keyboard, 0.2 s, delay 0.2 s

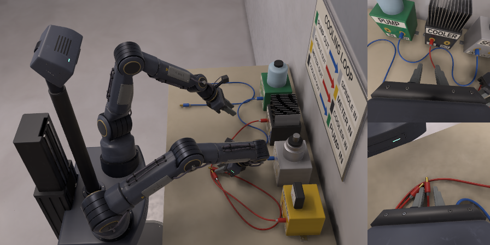R 58 1367 1056, -63 74 25, 37 0 93, 22. L 122 1250 1270, 64 76 9, 14 0 -99, 32. Base. Camera 1386, -5 72 69, 100 6 0

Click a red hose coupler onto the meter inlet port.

R> x22
